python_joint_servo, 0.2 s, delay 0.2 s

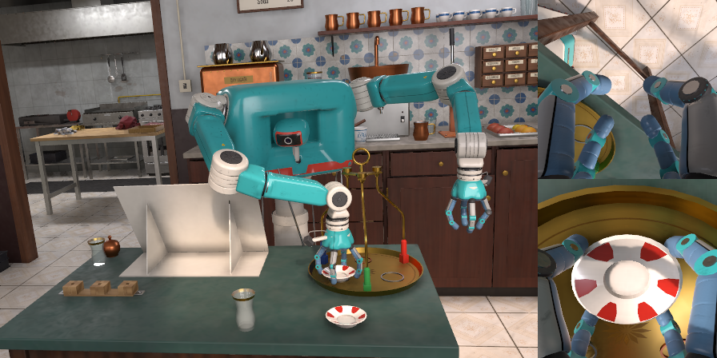R joints 64 19 -82 80 -113 75 119, 418 -41 20, 0 0 -100, -72 69 0, 85, tips 0 -51 123, 49 0 124, 0 47 124, -47 0 124. L joints 90 47 -112 74 -68 58 96, 543 280 132, -2 -1 -100, 49 87 -2, 42, tips 0 28 123, 28 0 123, 0 -28 123, -28 0 123. Torso joints 486. Base. Camera 1558 -651 575, -91 34 -22, 36 93 -7
right.servo_j([1.123, 0.333, -1.430, 1.396, -1.969, 1.316, 2.085])
right.gripper.move(0.085)
right.move_thumb(0.000, -0.051, 0.123)
right.move_index(0.049, 0.000, 0.124)
right.move_middle(0.000, 0.047, 0.124)
right.move_ring(-0.047, 0.000, 0.124)
left.servo_j([1.575, 0.828, -1.947, 1.286, -1.185, 1.018, 1.671])
left.gripper.move(0.042)
left.move_thumb(0.000, 0.028, 0.123)
left.move_index(0.028, 0.000, 0.123)
left.move_middle(0.000, -0.028, 0.123)
left.move_ring(-0.028, 0.000, 0.123)
torso.move(0.486)
base.move(0.000, 0.000, 0.000)

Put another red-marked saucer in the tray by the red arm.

right.gripper.move(0.104)
right.move_thumb(0.000, -0.059, 0.123)
right.move_index(0.059, 0.000, 0.123)
right.move_middle(0.000, 0.059, 0.123)
right.move_ring(-0.059, 0.000, 0.123)
left.move_thumb(0.000, 0.027, 0.123)
left.move_ring(-0.027, 0.000, 0.123)
